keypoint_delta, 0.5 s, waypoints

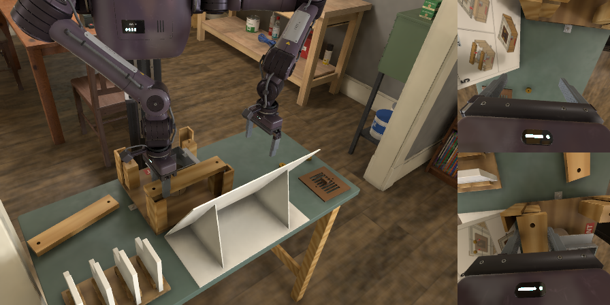R -137 714 717, 1 100 0, -59 1 80, 54. L 162 684 916, 0 100 0, -61 0 80, 110. Base. Camera 846, 5 62 78, 100 -8 0

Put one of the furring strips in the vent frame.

R499511501492499510509499488 L500500500 B500500500
